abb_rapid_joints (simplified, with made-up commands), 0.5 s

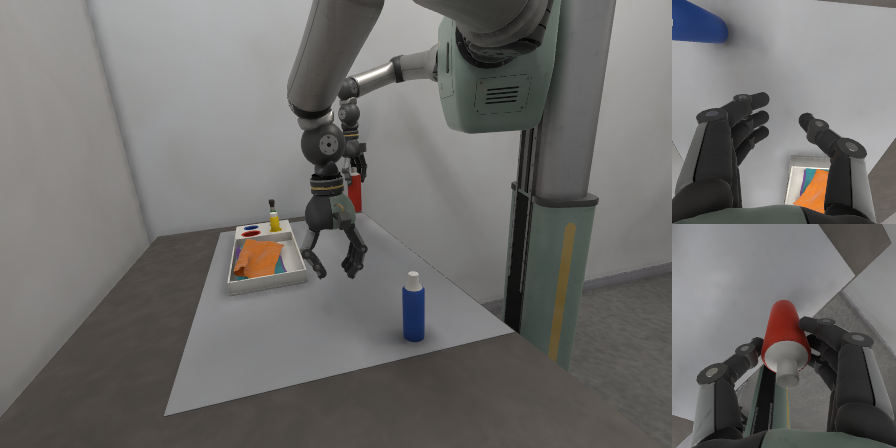R joints 108 68 -120 123 -76 -2 -105, 409 -346 178, -1 -1 -100, -37 -93 1, 47, tips 0 -31 145, 23 25 146, 0 33 147, -23 26 146. L joints 101 61 -124 128 -67 -10 -4, 375 298 123, -1 0 -100, 92 39 -1, 35, tips 0 27 145, 23 -25 147, 0 -25 147, -23 -25 147. Torso joints 757. Base. Camera 257 869 394, 18 -94 -30, -98 -16 -8
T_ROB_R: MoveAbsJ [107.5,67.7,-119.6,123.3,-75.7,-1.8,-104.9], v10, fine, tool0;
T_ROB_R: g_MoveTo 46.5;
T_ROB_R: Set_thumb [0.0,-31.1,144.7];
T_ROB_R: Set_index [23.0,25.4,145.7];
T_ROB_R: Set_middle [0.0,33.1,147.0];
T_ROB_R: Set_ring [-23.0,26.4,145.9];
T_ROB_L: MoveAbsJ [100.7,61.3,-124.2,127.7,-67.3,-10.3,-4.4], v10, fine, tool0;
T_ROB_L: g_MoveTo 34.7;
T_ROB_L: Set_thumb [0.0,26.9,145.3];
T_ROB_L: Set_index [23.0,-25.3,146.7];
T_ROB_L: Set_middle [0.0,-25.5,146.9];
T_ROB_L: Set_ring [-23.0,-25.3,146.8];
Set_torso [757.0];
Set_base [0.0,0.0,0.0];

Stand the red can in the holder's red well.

T_ROB_R: MoveAbsJ [107.5,67.4,-119.6,123.2,-75.7,-1.7,-104.6], v150, fine, tool0;
T_ROB_R: g_MoveTo 31.8;
T_ROB_R: Set_thumb [0.0,-24.0,143.5];
T_ROB_R: Set_index [23.0,26.0,145.8];
T_ROB_R: Set_middle [0.0,23.5,145.0];
T_ROB_R: Set_ring [-23.0,26.0,145.8];
T_ROB_L: MoveAbsJ [100.6,61.5,-124.2,127.5,-67.2,-10.2,-4.8], v100, fine, tool0;
T_ROB_L: g_MoveTo 35.1;
T_ROB_L: Set_thumb [0.0,27.4,145.4];
T_ROB_L: Set_index [23.0,-25.2,146.8];
T_ROB_L: Set_middle [0.0,-25.6,146.8];
T_ROB_L: Set_ring [-23.0,-25.2,146.9];
Set_base [3.6,12.0,5.2];
